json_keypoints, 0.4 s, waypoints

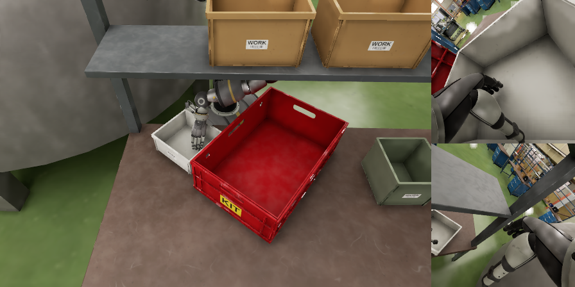R 430 45 608, 0 0 -100, 100 0 0, 81, tips 13 -10 103, 18 89 104, 3 90 105, -11 90 102, -24 88 86. L 514 302 31, -11 -7 -99, -85 -51 13, 81, tips 13 10 103, 18 -89 104, 3 -90 105, -11 -90 102, -24 -88 86. Camera 1020 983 1020, -43 -47 -77, -73 68 -1
{"right": {"points": [429.7, 44.7, 727.6, 379.2, 44.6, 607.7, 479.8, 44.6, 607.5], "thumb": [12.5, -10.4, 103.3], "index": [17.8, 89.0, 104.3], "middle": [3.3, 89.6, 105.3], "ring": [-10.6, 89.9, 102.2], "little": [-23.7, 87.8, 85.8]}, "left": {"points": [527.4, 309.8, 150.0, 470.8, 276.4, 37.7, 556.5, 327.4, 24.4], "thumb": [13.2, 10.0, 103.4], "index": [17.7, -89.0, 104.3], "middle": [3.3, -89.5, 105.3], "ring": [-10.5, -90.1, 102.1], "little": [-23.6, -87.9, 85.7]}}

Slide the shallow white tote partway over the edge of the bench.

{"right": {"points": [429.6, 44.7, 727.7, 379.2, 44.6, 607.8, 479.8, 44.6, 607.7]}, "left": {"points": [453.7, 298.2, 147.5, 390.5, 265.5, 38.6, 478.3, 311.3, 20.4], "thumb": [11.1, 13.0, 102.4]}}
